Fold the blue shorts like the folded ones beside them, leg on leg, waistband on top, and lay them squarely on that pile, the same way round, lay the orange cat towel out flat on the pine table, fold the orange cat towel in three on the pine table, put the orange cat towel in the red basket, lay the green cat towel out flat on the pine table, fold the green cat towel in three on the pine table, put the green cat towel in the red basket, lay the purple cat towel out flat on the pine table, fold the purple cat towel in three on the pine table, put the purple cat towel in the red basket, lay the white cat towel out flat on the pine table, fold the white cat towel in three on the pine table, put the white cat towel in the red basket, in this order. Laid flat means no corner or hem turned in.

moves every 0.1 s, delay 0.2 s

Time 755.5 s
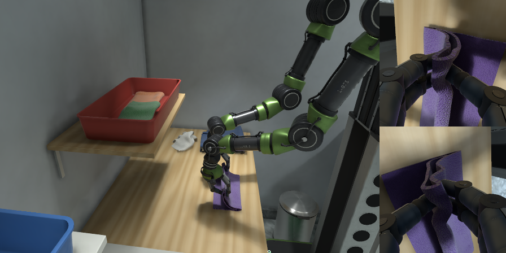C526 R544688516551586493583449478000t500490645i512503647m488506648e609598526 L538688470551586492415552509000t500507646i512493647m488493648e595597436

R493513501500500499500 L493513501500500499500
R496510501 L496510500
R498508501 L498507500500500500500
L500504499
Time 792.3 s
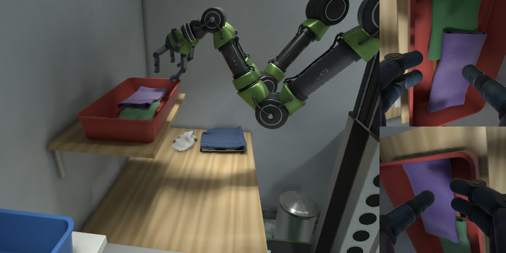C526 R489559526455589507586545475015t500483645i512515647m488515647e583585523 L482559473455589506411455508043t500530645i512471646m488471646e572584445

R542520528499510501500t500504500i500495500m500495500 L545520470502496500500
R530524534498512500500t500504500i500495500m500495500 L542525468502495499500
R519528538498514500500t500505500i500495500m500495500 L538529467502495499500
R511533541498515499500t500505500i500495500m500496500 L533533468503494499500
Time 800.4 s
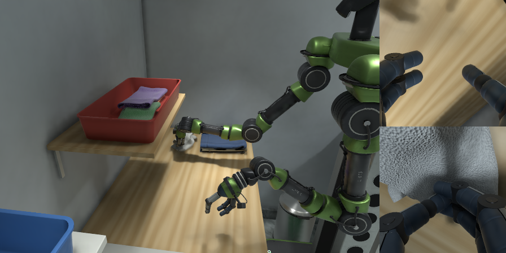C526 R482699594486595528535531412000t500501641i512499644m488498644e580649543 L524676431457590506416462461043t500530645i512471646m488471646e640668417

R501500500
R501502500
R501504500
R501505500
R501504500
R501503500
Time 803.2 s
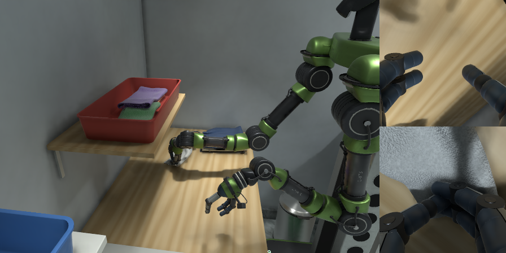C526 R477702552480595523555531422000t500501641i512497643m488498644e584653528 L524676431457590506416462461043t500530645i512471646m488471646e640668417

R510501462500486500500
R512501463499485500500
R514501464499485500500
R516501465499484500500
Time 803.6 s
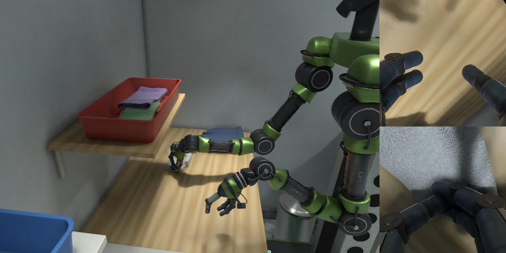C526 R479702537476595520568531433000t500501641i512497643m488498644e591657524 L524676431457590506416462461043t500530645i512471646m488471646e640668417

R517501465500484500500
R519501466500483500500
R520501468500483500500
R522502470500483500500
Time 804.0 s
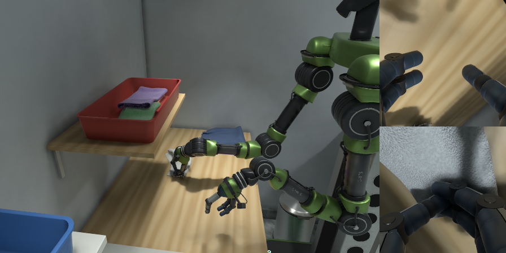C526 R484702525473595515579531447000t500501641i512497643m488498644e599661523 L524676431457590506416462461043t500530645i512471646m488471646e640668417

R524502471499483500500
R526502472499483499500
R528501474499483499500
R530501475500484500500
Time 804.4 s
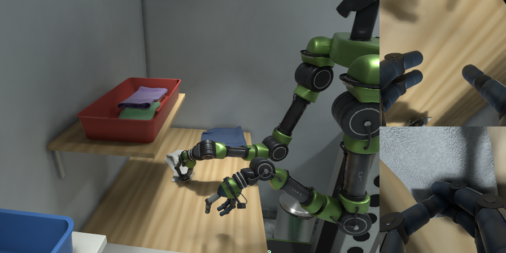C526 R490702515471595511587531461000t500501641i512497643m488498644e606664523 L524676431457590506416462461043t500530645i512471646m488471646e640668417

R529502478500485500500
R527502481500487500500
R522502486499490499500
R517502491499493499500
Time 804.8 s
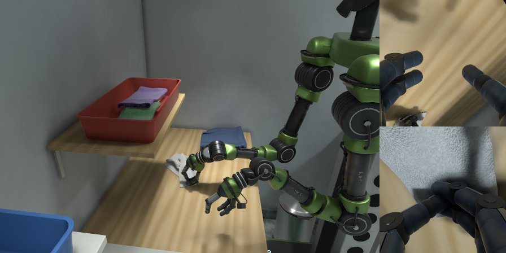C526 R501702506469595504593531480000t500501641i512497643m488498644e617667524 L524676431457590506416462461043t500530645i512471646m488471646e640668417

R510502495
R506502498500498500500
hold
hold
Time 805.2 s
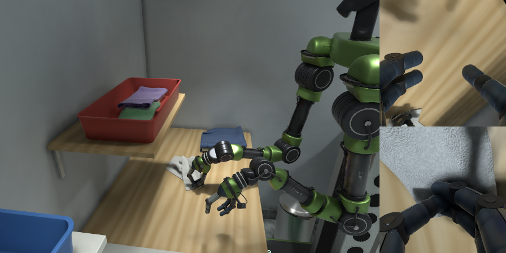C526 R506702503469595501594531487000t500501641i512497643m488498644e621668525 L524676431457590506416462461043t500530645i512471646m488471646e639668417

hold
R501493500t500521486i500484490m500482489 L498499504500501499500
R500484501500501499500t500510493i500495496m500493495 L495499510499501498500
R499471507499502498500t500488502i500515502m500514501 L491499518499502497500
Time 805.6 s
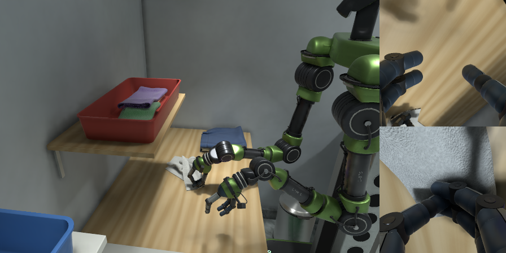C526 R506702502469595501594531488000t500501641i512496643m488498644e621668525 L524676431457590506416462461043t500530645i512471646m488471646e639668417

R497462516499504496500t500472505i500529504m500526503 L488499525498503495500
R495461526499506495500t500471505 L486499530498504493500
R493465534499507494500i500523503m500521503 L485499532498505491500
R492472540499507494500 L483500534498506490500
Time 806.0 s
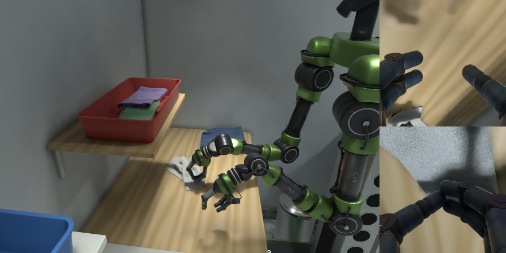C526 R506693505472596501595528485008t500487643i512512645m488513645e619668525 L521676437461592505413465464043t500530645i512471646m488471646e633669418

R491478544499507494500m500506500 L482500537498506489500
R490484547499506494500 L483500537497506489500
R489488548499505495500 L484501535498506490500
R488490549499505496500 L485501533498505491500
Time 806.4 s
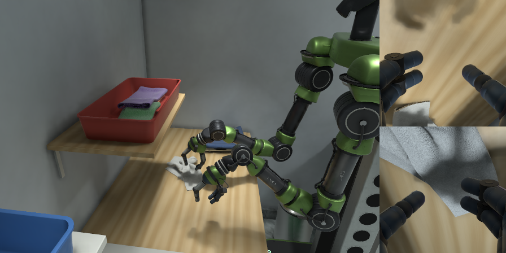C526 R502683521480598502595520476039t500471645i512528647m488527647e609665526 L514676450474596505407476472043t500530645i512471646m488471646e614669424

R489492549499505496500 L485502532498505492500
R488493549499505496500 L485502533498504493500
R488494548499504496500 L484503535498505492500
R488495546499504495500 L482503539499505492500
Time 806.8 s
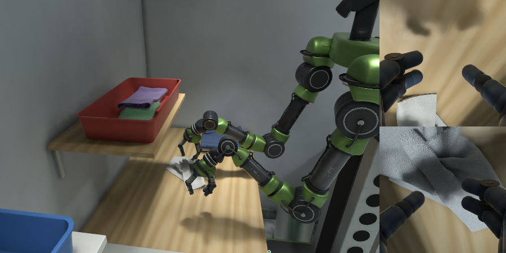C526 R498681536485599502594515471040t500471645i512528647m488528647e603663529 L509677460483599503404485477043t500530645i512471646m488471646e605668429

R489495542499505495500 L480503542499505491500
R492496532499505496500 L479503545498505491500
R495497521499504497500 L479503545498505492500
R498498511500503498500 L481503542498504493500
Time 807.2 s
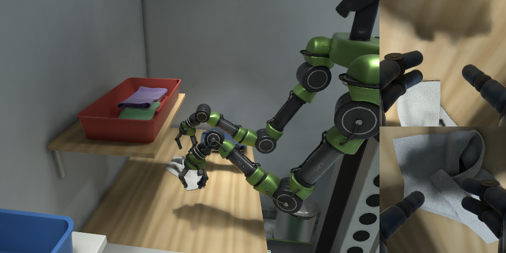C526 R493679552491600501593508465040t500471645i512528647m488528647e594659536 L502679475495600502401496484043t500530645i512471646m488471646e590662439

L484503536499503494500
L488502528499503495500
L491501520
L495500512500502498500
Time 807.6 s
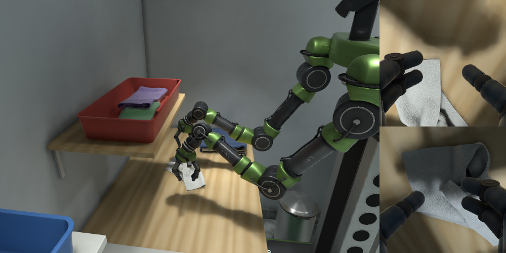C526 R493679555493600501593507463040t500471645i512528647m488528647e592658537 L496680487503600499401503488043t500530645i512471646m488471646e581656446

hold
hold
hold
hold
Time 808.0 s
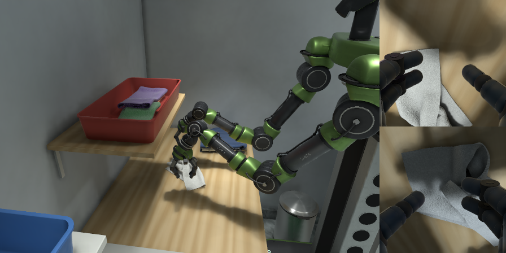C526 R493679555493600501593507463040t500471645i512528647m488528647e592658537 L494681492506600499401506490043t500530645i512471646m488471646e577653450

hold
hold
R500499499 L500500499
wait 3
R500500497500500498500
R498501495499500497500
R495503492499501494500
R494505490499501493500
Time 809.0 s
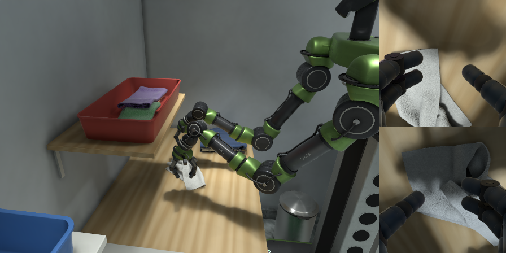C526 R492679555494600501593506463040t500471645i512528647m488528647e592658537 L494681492506600499401505490043t500530645i512471646m488471646e577653450

R493506489499502491500
R494507489499502491500
R494508490499502491500
R496509491499501491500
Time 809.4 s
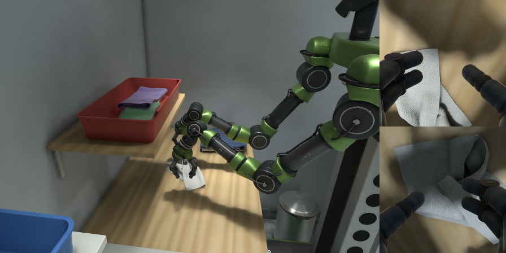C526 R491681552502600499592498462040t500471645i512528647m488528647e587655536 L494681492505600499401505490043t500530645i512471646m488471646e577653450

R497510494499501490500
R498509496499501490500
R499510497499502490500
R500511498499502490500
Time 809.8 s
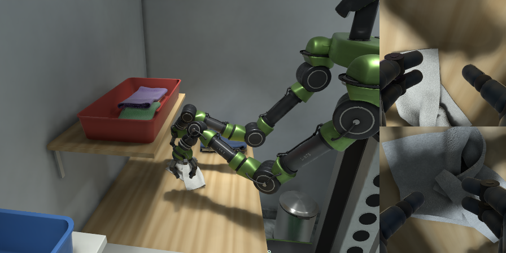C526 R489685549515599498591486460040t500471645i512528647m488528647e579649535 L494681492505600499401505490043t500530645i512471646m488471646e577653450

R501512498499501491500
R503512498499501491500
R505510497499501494500
R507507497499500496500
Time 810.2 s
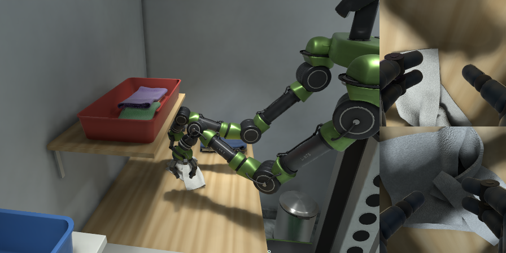C526 R489689548526596496587475459040t500471645i512528647m488528647e574645536 L494681492505600499401505490043t500530645i512471646m488471646e577653450

R508504498
R507502498
hold
hold
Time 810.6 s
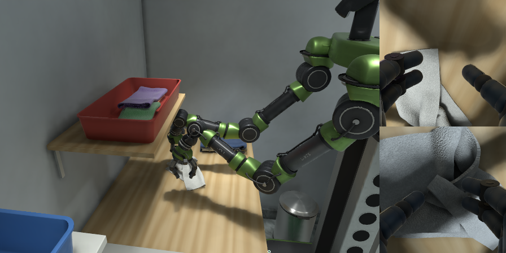C526 R491691548531595495586470459040t500471645i512528647m488528647e575646536 L494681492505600499401505490043t500530645i512471646m488471646e577653450

hold
R503500499
R504500499
R506500498
R506499498501501500500
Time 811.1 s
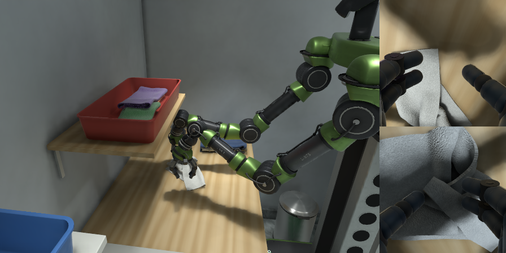C526 R492692547531595495586470459040t500471645i512528647m488528647e576646535 L494681492506600499401505490043t500530645i512471646m488471646e577653450

R507498497
R507498497
R506498497
R505497497
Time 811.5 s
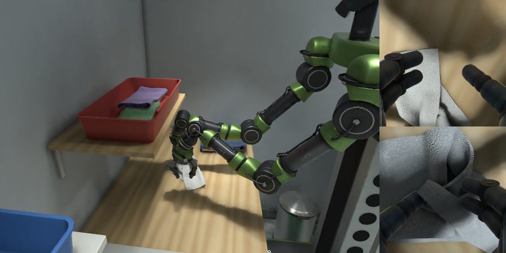C526 R494692547531595496586470458040t500471645i512528647m488528647e577648535 L494681492505600499401505490043t500530645i512471646m488471646e577653450

R504497498
hold
R503498499
hold
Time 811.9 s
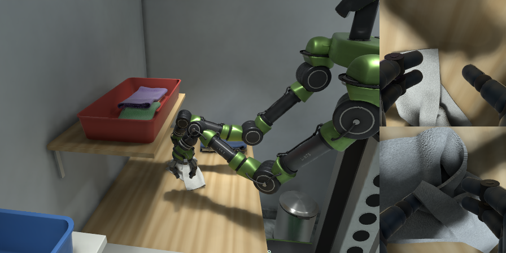C526 R495691546531595496586470458040t500471645i512528647m488528647e578649535 L494681492506600499401505490043t500530645i512471646m488471646e577653450

hold
hold
R500499500t500504500i500495500m500496500
R499498500t500505500m500495500
R498498500i500495500m500495500
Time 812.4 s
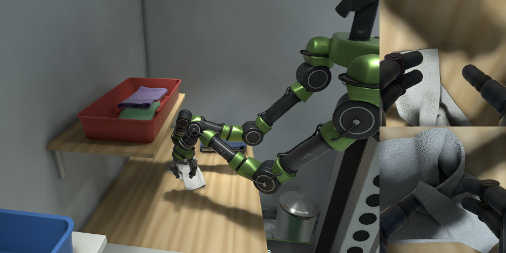C526 R495691546531595496586470458040t500471645i512528647m488528647e578649535 L494681492505600499401505490043t500530645i512471646m488471646e577653450

R498498500t500505500i500495500m500495500
Rt500505500i500495500m500495500
R499499501t500505500i500495500m500495500
R499498501t500505500i500495500m500495500
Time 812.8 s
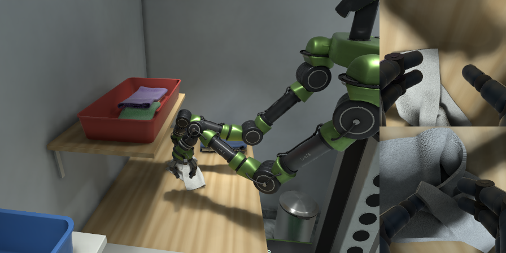C526 R495691546531595496586470458029t500476645i512523647m488523647e578648535 L494681492505600499401505490043t500530645i512471646m488471646e577653450

R498498501t500505500i500495500m500495500
R498498500t500505500i500495500m500495500
Rt500505500i500495500m500495500
R499498500t500505500i500495500m500495500
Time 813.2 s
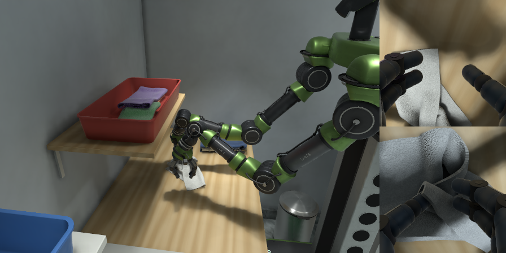C526 R494690547531595496586470458016t500483645i512516647m488516647e577647535 L494681492505600499401505490043t500530645i512471646m488471646e577653450

R498498501t500505500i500495500m500495500
R498498501t500505500i500494500m500495500
Rt500505500i500494500m500495500
Rt500505500i500494500m500494500
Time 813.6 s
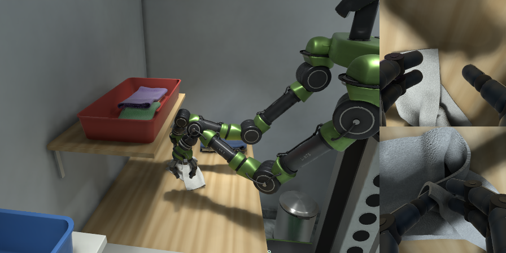C526 R493690547531595496586470458006t500488645i512512647m488512647e576647535 L494681492505600499401505490043t500530645i512471646m488471646e577653450

R500499500t500506500i500494500m500494500
Rt500502499i500492499m500493499
Rt500504498i500494498
Rt500517492i500486493m500487494
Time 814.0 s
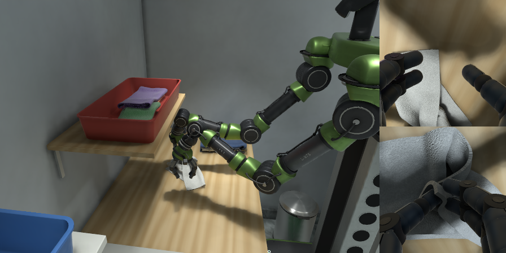C526 R493690547531595496586470458001t500491647i512508648m488508648e576646535 L494681492505600499401505490043t500530645i512471646m488471646e577653450

Rt500529484i500478488m500479489
Rt500537476i500471483m500472483
hold
Rt500535476
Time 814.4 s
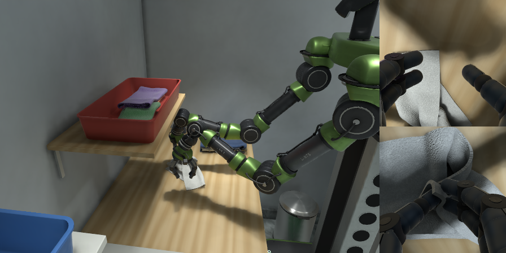C526 R492690547531595496586470458000t500490647i512507648m488506648e576646535 L494681492505600499401505490043t500530645i512471646m488471646e577653450

Rm500473484
hold
hold
hold
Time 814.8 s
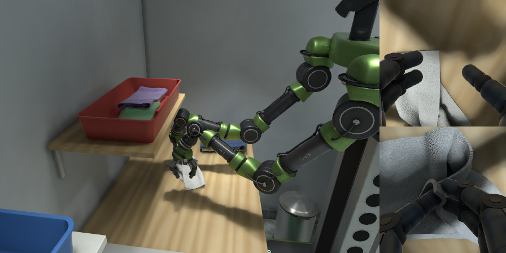C526 R492690547531595496586470458000t500491646i512506648m488505647e576646535 L494681492505600499401505490043t500530645i512471646m488471646e577653450

hold
hold
hold
hold
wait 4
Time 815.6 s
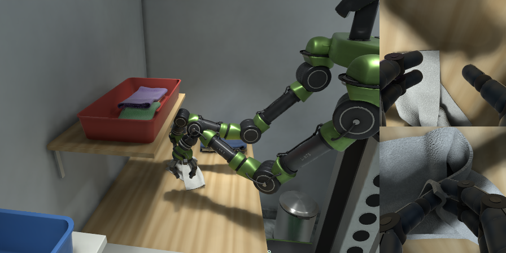C526 R492690547531595496586470458000t500491646i512506648m488505647e576646535 L494681492505600499401505490043t500530645i512471646m488471646e577653450

hold
hold
hold
hold
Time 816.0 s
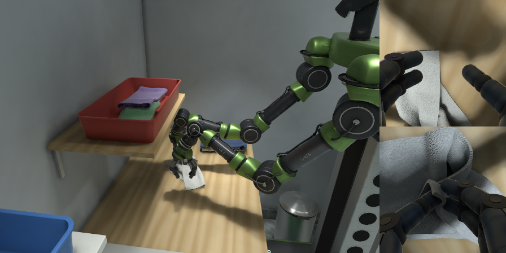C526 R492690547531595496586470458000t500491646i512506648m488505647e576646535 L494681492505600499401505490043t500530645i512471646m488471646e577653450

hold
hold
hold
hold
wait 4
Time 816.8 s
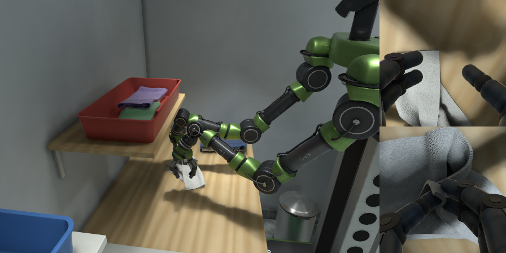C526 R492690547531595496586470458000t500491646i512506648m488505647e576646535 L494681492505600499401505490043t500530645i512471646m488471646e577653450

hold
hold
hold
hold
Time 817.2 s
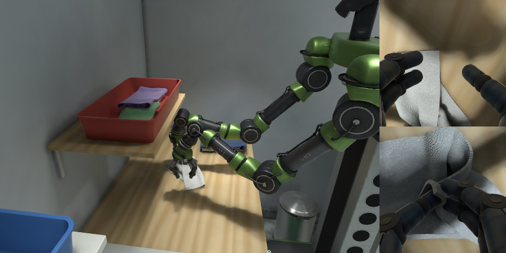C526 R492690547531595496586470458000t500491646i512506648m488505647e576646535 L494681492505600499401505490043t500530645i512471646m488471646e577653450

hold
hold
hold
hold
hold
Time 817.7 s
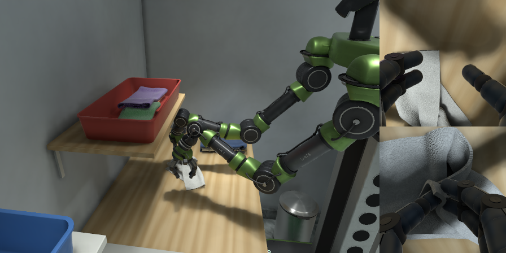C526 R492690547531595496586470458000t500491646i512506648m488505647e576646535 L494681492505600499401505490043t500530645i512471646m488471646e577653450

hold
hold
hold
hold
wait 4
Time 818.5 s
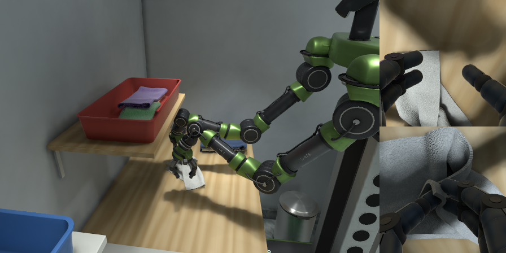C526 R492690547531595496586470458000t500491646i512506648m488505647e576646535 L494681492505600499401505490043t500530645i512471646m488471646e577653450

hold
hold
hold
hold
hold
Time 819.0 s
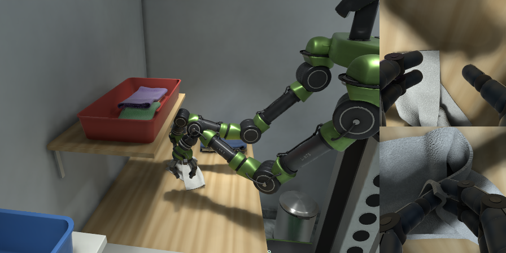C526 R492690547531595496586470458000t500491646i512506648m488505647e576646535 L494681492505600499401505490043t500530645i512471646m488471646e577653450

hold
R502495499500499503500 L500500500501500500500
R502491499500499506500 L500501500502500499500
R504485498501498510500 L500502501503500498500
